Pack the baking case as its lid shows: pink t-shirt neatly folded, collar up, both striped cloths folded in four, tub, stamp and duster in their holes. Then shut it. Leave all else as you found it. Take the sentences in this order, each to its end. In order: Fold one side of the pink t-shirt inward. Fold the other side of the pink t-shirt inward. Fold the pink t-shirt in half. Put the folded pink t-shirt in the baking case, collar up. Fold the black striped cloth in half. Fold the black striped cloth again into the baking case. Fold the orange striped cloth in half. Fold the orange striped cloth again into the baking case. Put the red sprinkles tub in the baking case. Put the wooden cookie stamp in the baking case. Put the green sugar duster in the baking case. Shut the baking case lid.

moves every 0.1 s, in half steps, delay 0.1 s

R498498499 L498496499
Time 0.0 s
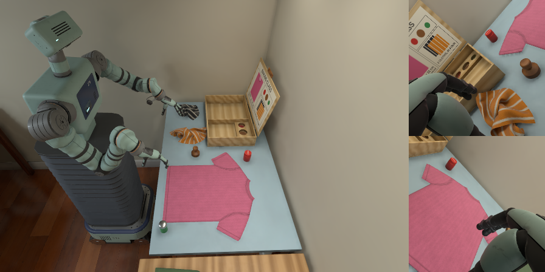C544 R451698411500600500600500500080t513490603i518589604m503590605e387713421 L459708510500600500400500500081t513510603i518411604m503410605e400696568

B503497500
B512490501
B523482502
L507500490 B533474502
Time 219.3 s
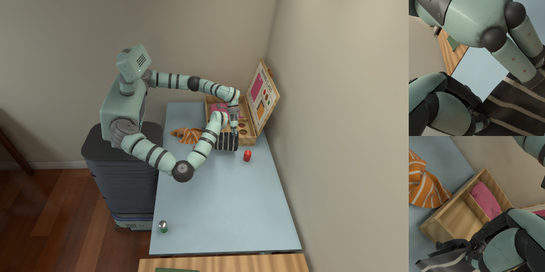C544 R524715479513599500503500600001t512535602i517547604m504549604e481692398 L545715480517598501497500600001t514465603i517452604m504451604e490685555

hold
hold
hold
hold
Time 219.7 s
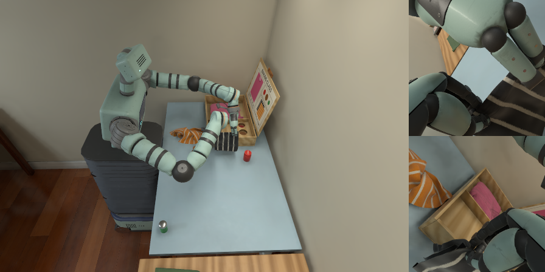C544 R524715479513599500503500600001t512535602i517547604m504549604e481692398 L545715480517598501497500600001t514465603i517452604m504451604e490685555

hold
hold
hold
hold
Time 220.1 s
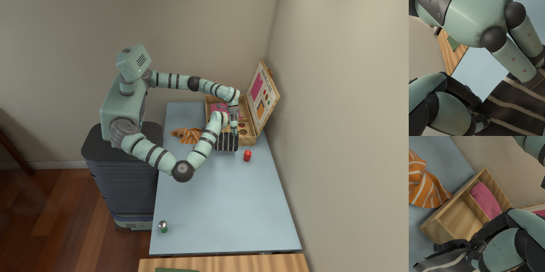C544 R524715479513599500503500600001t512535602i517547604m504549604e481692398 L545715480517598501497500600001t514465603i517452604m504451604e490685555

hold
hold
hold
hold
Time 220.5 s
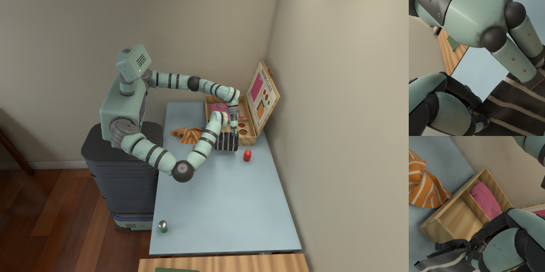C544 R524715479513599500503500600001t512535602i517547604m504549604e481692398 L545715480517598501497500600001t514465603i517452604m504451604e490685555

hold
R497500510 L496500512
R497502520 L496502522
R497502528 L498502526
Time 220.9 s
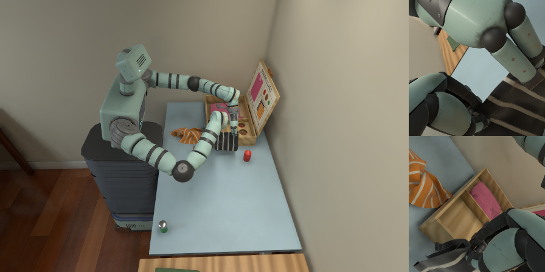C544 R524715480513599500503500600001t512535602i517547604m504549604e481692399 L545715481517598501497500600001t514465603i517452604m504451604e490685556

R497504528 L497504528
R497504528 L495504529
R497506530 L497506530
R497506533 L497506530
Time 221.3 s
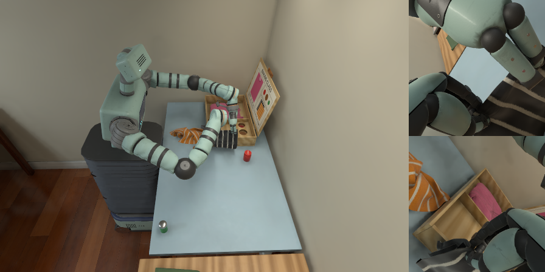C544 R524717486513599499503500600001t512535602i517547604m504549604e483693403 L544717487517598501497500600001t514465603i517452604m504451604e489687561

R497506533 L497506533
R497508533 L496508535
R496508535 L498508536
R496508538 L498508536
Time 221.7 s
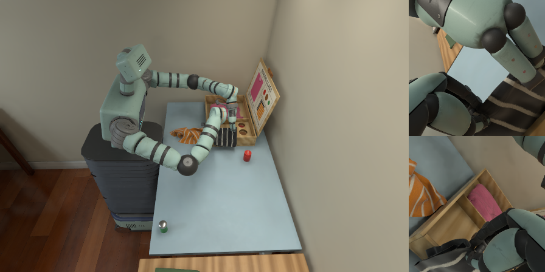C544 R524719493513599499503500600001t512535602i517547604m504549604e485694408 L544719494518598501497500600001t514465603i517452604m504451604e488689567

R498508536 L498508536
R498508536 L498510539
R499510537 L498510539
R498510539 L498512539
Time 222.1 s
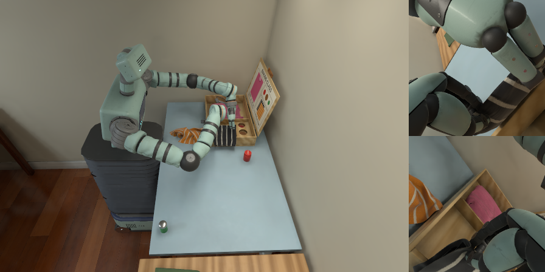C544 R524722501513599499503500600001t512535602i517547604m504549604e487695415 L544721502517598501497500600001t514465603i517452604m504451604e486691573

R498512539 L496512538
R498514536 L496512538
R498514536 L498514536
R498516536 L498516536
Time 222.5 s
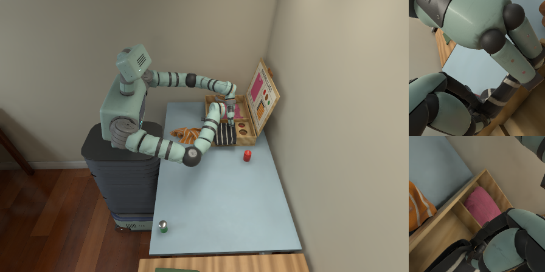C544 R524725510513599499503500600001t512535602i517547604m504549604e489696422 L544725510518598501497500600001t514465603i517452604m504451604e483694579

R498518536 L498518536
R497518533 L499518534
R498518532 L498518532
R498520532 L498522532
